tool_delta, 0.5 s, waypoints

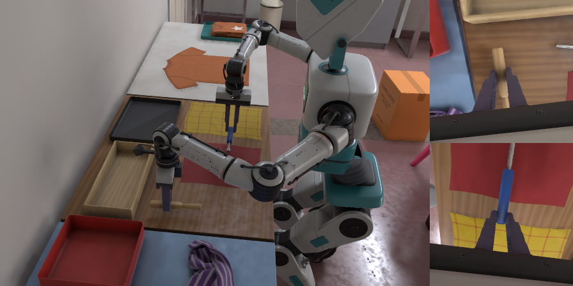R 109 901 1381, 0 100 1, -99 0 10, 19. L -102 924 968, -1 100 0, 2 0 100, 19. Base. Camera 964, 3 58 82, 100 -5 0

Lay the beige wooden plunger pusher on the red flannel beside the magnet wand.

R500500500500500500481 L449584478500500558481 B500500500
